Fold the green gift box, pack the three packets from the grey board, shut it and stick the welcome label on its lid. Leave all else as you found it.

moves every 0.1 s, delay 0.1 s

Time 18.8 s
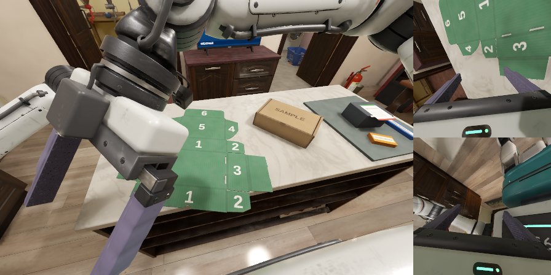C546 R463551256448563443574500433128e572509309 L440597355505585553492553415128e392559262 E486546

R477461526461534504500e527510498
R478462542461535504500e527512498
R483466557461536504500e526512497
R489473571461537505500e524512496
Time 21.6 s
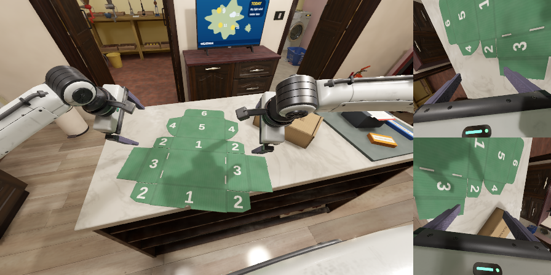C546 R547598345505585553508447584128e617532294 L440598355505585553492553415128e392559262 E486546

hold
R499516500500500500460 L501516500500501500460
R499529500500500500460 L501529500500501500460
R500523501500500500460 L500524500500500500460
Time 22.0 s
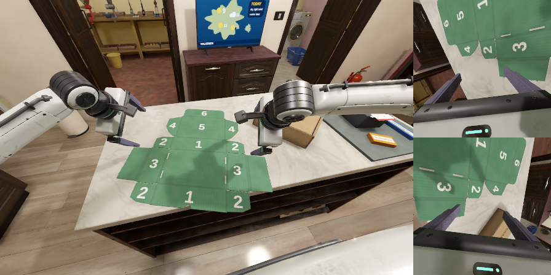C546 R547602345505585553508447584128e616533295 L440602355505585552492553415128e392560262 E486546

R500508501 L500508500
R500501499500500501460 L500501499500500500460
R500501499500500500460 L500501500500500500460
R500501500500500500470 L500501500500500500460
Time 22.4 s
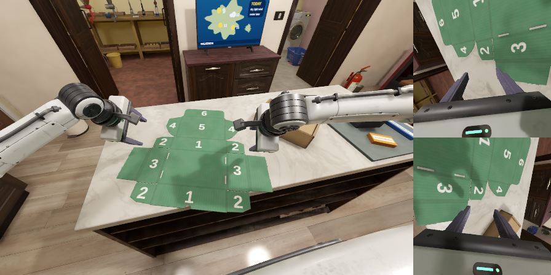C546 R547606345505585553508447584059e616535296 L440606355505585553492553416073e392563261 E486546

L500500500500500500477
hold
hold
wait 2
R502512507 L502513507
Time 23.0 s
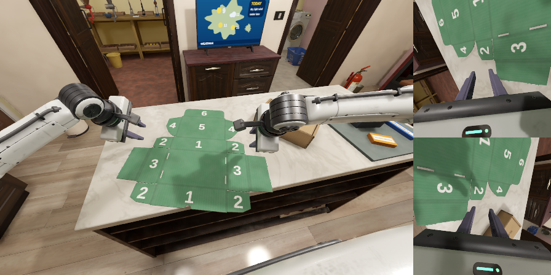C546 R547606345505585553508447584040e616535295 L440606355505585553492553416039e392563261 E486546

R504525514 L503525513
R505531516 L504531515
R504528514500499500500 L504528514
R502523506 L502523507
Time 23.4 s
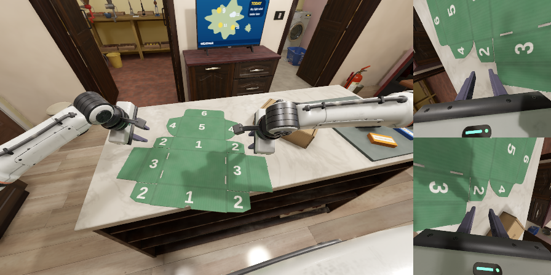C546 R548615350505585553508447584040e615539296 L441615360505585552492553415039e396567263 E486546

R500517498 L501516499
R499508492 L499509492
R498502489499500500500 L498503487
R496501492496499500500 L494502486497498501500
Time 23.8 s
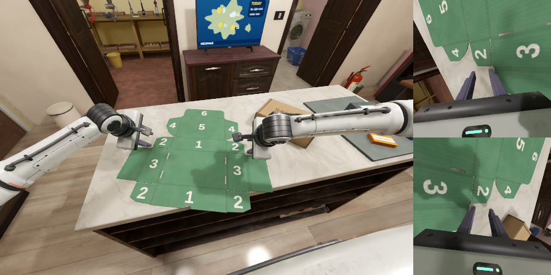C546 R549622350505585553508447584040e615542297 L442622360505585553492553416039e397570262 E486546

R492502496493497500500 L491503486493497501500
R488503499491496501500 L488504483489496500500
R486503499489495501500 L485505480487495500500
R484504499487495500500 L484505478487495501500
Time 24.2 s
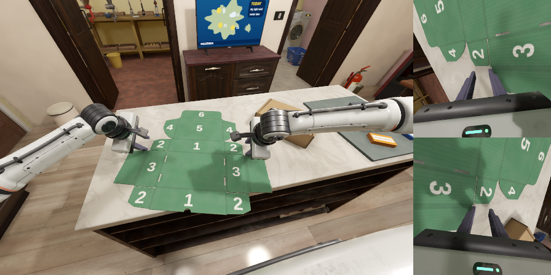C546 R546623348503589545505455589040e613541298 L439623354503589546495546411039e395569261 E486546

R485504499488495500500 L484505479487495501500
R487503499490496501500 L487504483489496500500
R491502499493497501500e491496506 L490503487492497500500e500499501
R494501500 L494502492e499497501
